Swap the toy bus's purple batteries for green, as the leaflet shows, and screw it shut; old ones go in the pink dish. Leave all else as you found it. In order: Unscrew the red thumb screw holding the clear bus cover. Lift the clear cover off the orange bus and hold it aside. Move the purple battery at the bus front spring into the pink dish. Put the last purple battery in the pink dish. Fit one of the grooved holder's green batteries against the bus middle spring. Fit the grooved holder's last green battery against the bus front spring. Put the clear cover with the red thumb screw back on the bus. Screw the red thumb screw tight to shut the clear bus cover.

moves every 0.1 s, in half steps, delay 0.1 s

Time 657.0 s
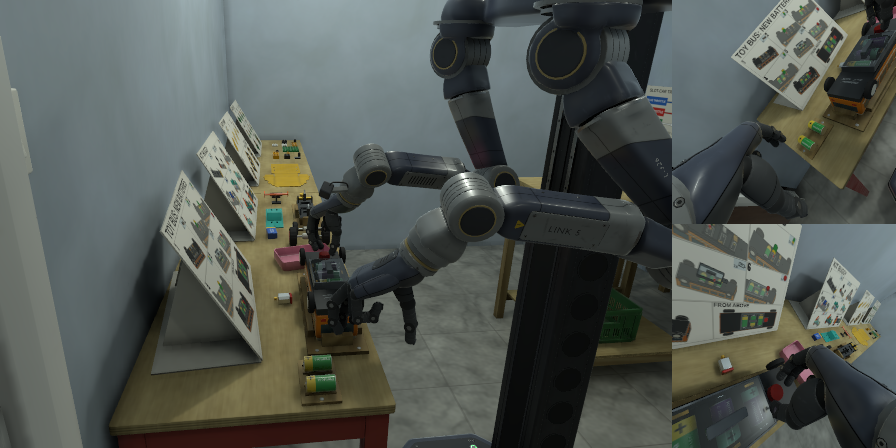C520 R495602501500600500434500575029t514525624i523568625m506568625r490541563l478539557e587566505 L515593401500600500595500470089t515505624i523401626m506400625r490460566l479461560e615555389

R500502500500586500500r500500502l501500502
R498504499499560502500
R499508502499532502500r500499501
R503508504500514500500r500499501
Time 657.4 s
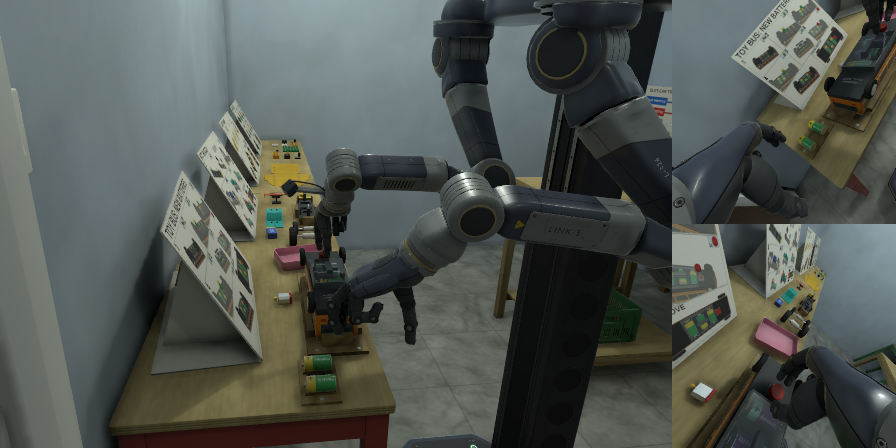C520 R495603500500600500485500599029t514525624i523569625m506568625r490541565l479539559e577559485 L515593401500600500595500470089t515505624i523401626m506400625r490460566l479461560e615555389

R503502504500504500500
Rt501501500
hold
Rt500506500i500496500m500495500
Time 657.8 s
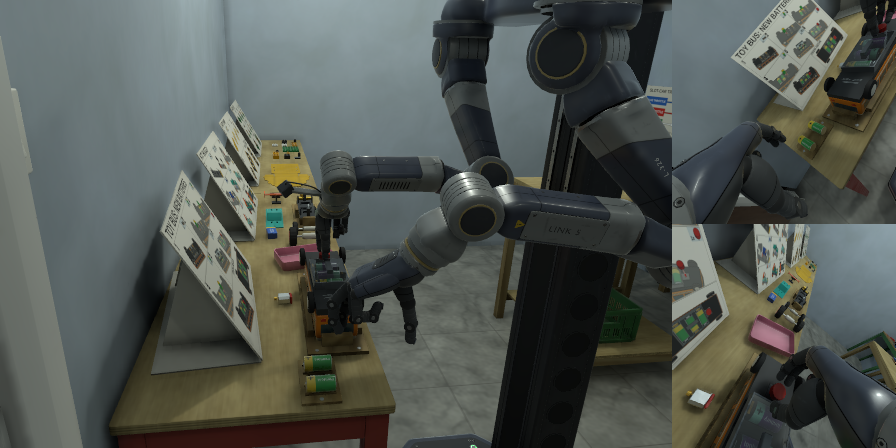C520 R495603500500600500491500600029t515524624i523569625m506568625r490540566l479539559e576558484 L515593401500600500595500470089t515505624i523401626m506400625r490460566l479461560e615555389

R503502504500496500500
R502502505500494500500i500496500m500495500
R501502507500494500500t500506500i500495500m501500500
R502502505500484500500t500506500
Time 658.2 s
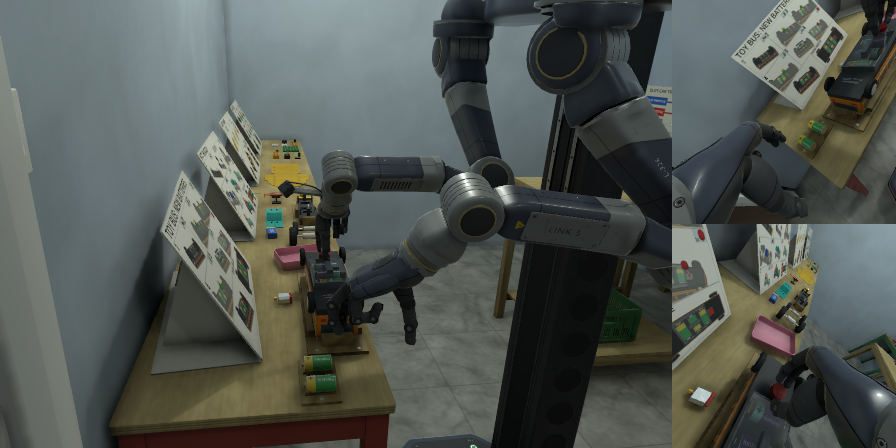C520 R495603500500600500488500599022t515527625i523564625m506564626r490540566l479539559e576559485 L515593401500600500595500470089t515505624i523401626m506400625r490460566l479461560e615555389

R503504504500452500500t500507500i500495500m500501500
R504504502500422500500t500508499i500501500
R504504502500406500500t498505498i500498499m500497499r500500499e566522579
R503504504501400498500t496507497i499494498m500495498r500500498l500500498e573498547
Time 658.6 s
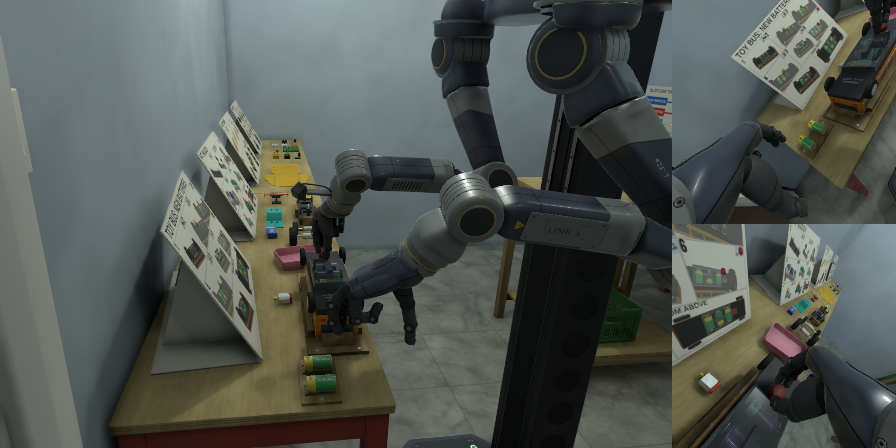C520 R495603500500600500457500590017t518532625i524563626m506565626r490540566l479539559e583563496 L515593401500600501595500470089t515505624i523401626m506400625r490460566l479461560e615555389

R502504505501400498500r500500497e566492543
R502502505500400500500i499495499m500496499r500500497l500500497
R502502505502402501500r500500497
R502502505502404501500l501500498
